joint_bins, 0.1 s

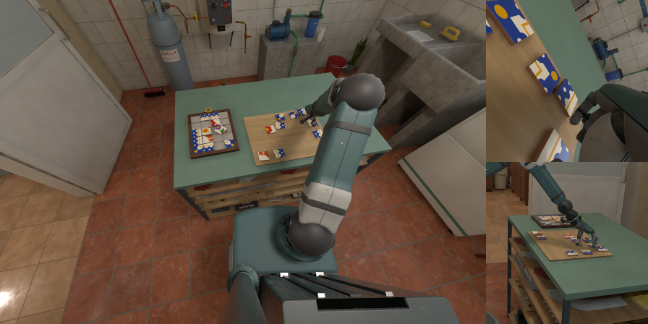R joints 20 46 93 -2 -33, 681 -228 34, 4 -36 -93, 99 11 1, 32, tips 15 14 109, 16 80 110, 7 43 74. Torso joints 608. Base. Camera 7 172 723, 50 -1 -87, -2 -100 0

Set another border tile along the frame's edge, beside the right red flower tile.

129 129 128 126 127 87 128 128 128 128 128 128 128 128 128 128 128 128 128
